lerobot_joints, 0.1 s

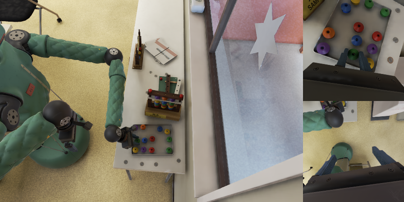R joints 7 118 20 128 128 -92 43, 470 -403 385, 0 0 -100, 0 -100 0, 110. L joints 81 -4 -91 92 46 -95 99, 717 -323 22, 57 5 -82, 8 -100 0, 32. Torso joints 461. Base. Camera 731 -736 1221, 7 49 -87, 99 -10 3
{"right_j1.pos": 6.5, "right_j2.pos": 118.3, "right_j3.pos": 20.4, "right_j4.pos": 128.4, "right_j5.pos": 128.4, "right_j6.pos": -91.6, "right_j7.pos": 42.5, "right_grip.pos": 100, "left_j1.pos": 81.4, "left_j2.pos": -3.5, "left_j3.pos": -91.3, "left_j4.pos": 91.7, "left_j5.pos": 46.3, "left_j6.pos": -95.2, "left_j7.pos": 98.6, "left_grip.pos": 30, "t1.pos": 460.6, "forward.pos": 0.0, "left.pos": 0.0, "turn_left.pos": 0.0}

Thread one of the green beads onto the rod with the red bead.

{"right_j1.pos": 6.5, "right_j2.pos": 118.3, "right_j3.pos": 20.4, "right_j4.pos": 128.4, "right_j5.pos": 128.4, "right_j6.pos": -91.6, "right_j7.pos": 42.5, "right_grip.pos": 100, "left_j1.pos": 82.2, "left_j2.pos": -3.3, "left_j3.pos": -90.6, "left_j4.pos": 92.1, "left_j5.pos": 47.1, "left_j6.pos": -95.8, "left_j7.pos": 98.3, "left_grip.pos": 1, "t1.pos": 460.4, "forward.pos": 0.1, "left.pos": 0.0, "turn_left.pos": 0.0}
